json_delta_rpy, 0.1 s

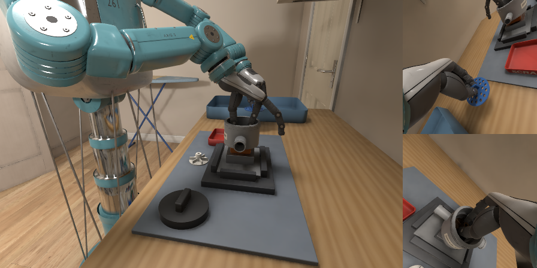R 477 -106 118, 0 0 -100, 100 0 0, 50, tips 18 24 125, 17 50 125, 5 127 121. L 494 216 105, 9 -7 -99, -78 61 -12, 1, tips 15 -39 124, 21 -54 125, 5 -54 126. Base. Camera 488 -627 298, -22 91 -35, 97 23 -2

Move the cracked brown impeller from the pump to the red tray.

{"right": {"position": {"x": 0.4, "y": 0.0, "z": 11.2}, "grip": 0.48}, "left": {"grip": 0.00}}
